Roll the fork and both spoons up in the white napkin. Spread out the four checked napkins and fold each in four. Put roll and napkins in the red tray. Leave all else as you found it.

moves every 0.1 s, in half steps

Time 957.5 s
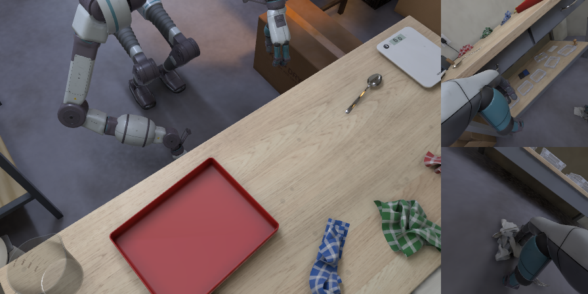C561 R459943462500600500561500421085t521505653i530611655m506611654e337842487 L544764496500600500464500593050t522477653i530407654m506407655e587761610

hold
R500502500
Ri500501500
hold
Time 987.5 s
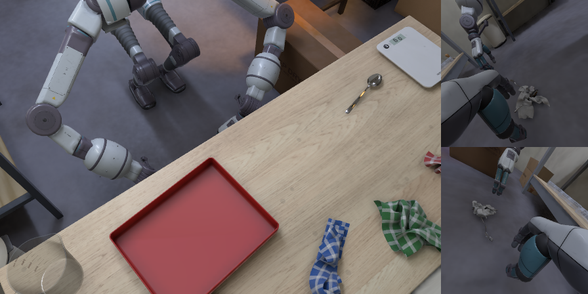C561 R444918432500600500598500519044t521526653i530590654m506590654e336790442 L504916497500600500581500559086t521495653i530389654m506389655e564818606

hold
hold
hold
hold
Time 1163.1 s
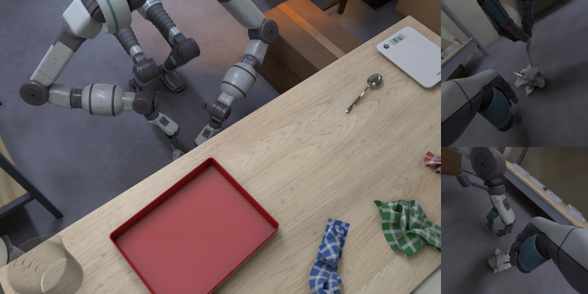C561 R436903492500600500583500444000t520549652i529561653m506562654e301825504 L474931492500600500558500581026t522465653i529419654m506419654e547836602

hold
hold
hold
hold
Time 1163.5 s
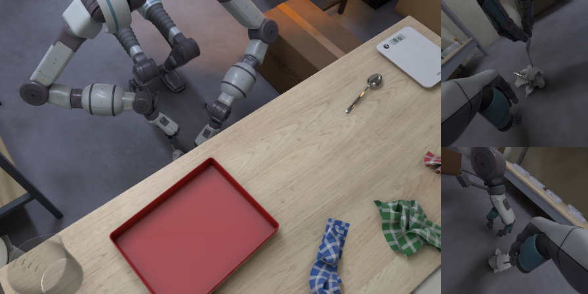C561 R436903492500600500583500444000t520549652i529561653m506562654e301824504 L474931492500600500558500581026t522465653i529419654m506419654e547836602

hold
hold
hold
hold
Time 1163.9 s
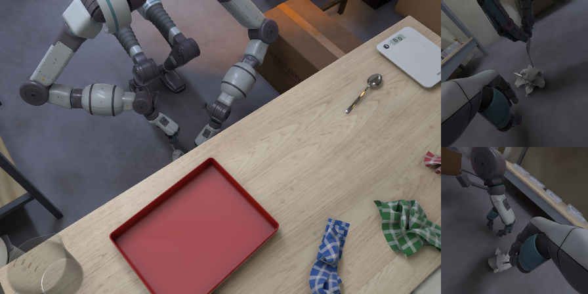C561 R436903492500600500583500444000t520549652i529561653m505562654e301824504 L474931492500600500558500581026t522465653i529419654m506419654e547836602

hold
hold
hold
hold
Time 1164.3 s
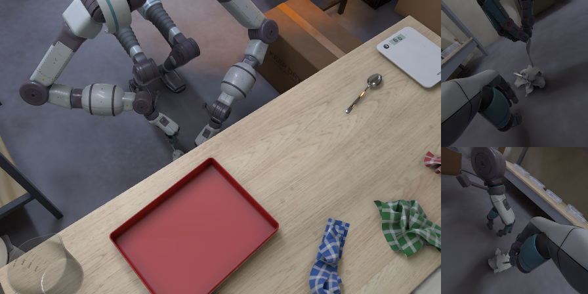C561 R436903492500600500583500444000t520549652i529561653m505562654e301824504 L474931492500600500558500581026t522465653i529419654m506419654e547836602

hold
hold
R500500500500496500500 L502500500
R498500498500490500500
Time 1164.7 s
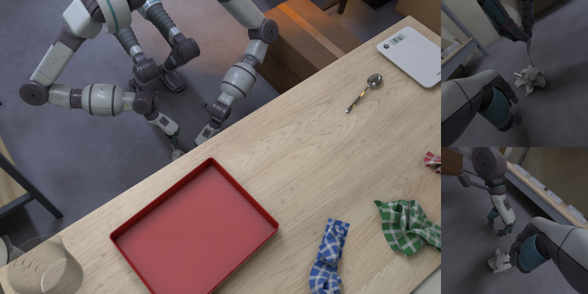C561 R436903492500600500584500446000t520549652i529561653m505562654e301824504 L474931492500600500558500581026t522465653i529419654m506419654e547835602

R496500496500486500500 L504498502
R496498496500484500500 L504496502
R496498496500480500500 L504496500
R497498494500476500500 L504496500500498500500
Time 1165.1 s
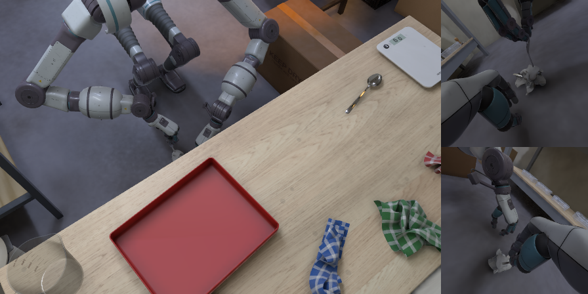C561 R435903491500600500591500458000t520549652i529561653m505562654e300820498 L475930492500600500558500581026t522465653i529419654m506419654e548835603

R495500493500474500500 L506496503
R495500493500474500500 L506496505
R495500493502472500500 L506496503
R495498491502470500500 L506496503
